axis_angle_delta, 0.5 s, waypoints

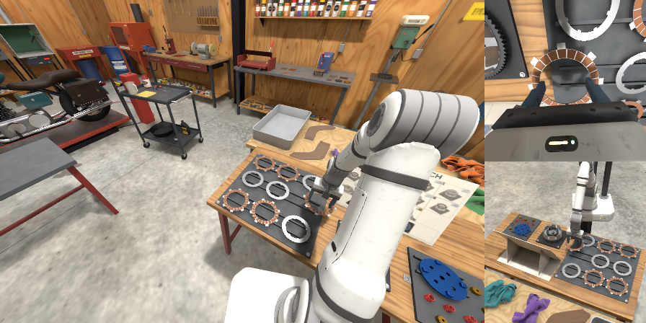R 491 -120 939, 0 0 -100, 34 94 0, 80. Base. Camera 6 164 1584, 73 12 -68, 17 -99 0

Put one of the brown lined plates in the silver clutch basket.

position: -7.4 -7.6 4.4; rotation: 0.03 0.33 -0.94 1.0; gripper: 8.3
base: 0.0 0.0 0.0
